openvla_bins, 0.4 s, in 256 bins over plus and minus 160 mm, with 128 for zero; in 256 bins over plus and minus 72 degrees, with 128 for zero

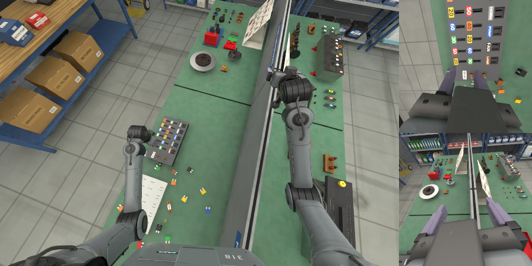R 343 -252 592, 23 -61 76, 97 17 -17, 94. L -276 50 841, 1 23 97, 85 51 -14, 44. Base. Camera 973, 0 -36 -93

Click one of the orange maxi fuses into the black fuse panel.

128 128 128 128 128 128 255 149 178 129 148 140 195 100 128 128 128
